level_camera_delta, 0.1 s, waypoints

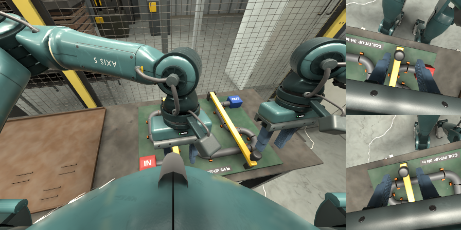R 254 304 163, 4 97 -25, -99 0 -17, 46. L 19 304 123, 4 97 -25, -98 -1 -18, 46. Base. Head 0 49. Camera 470, 0 75 66, 100 0 0

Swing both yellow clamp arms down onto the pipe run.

R500499500501500500500 L500498500500500500500 E500499
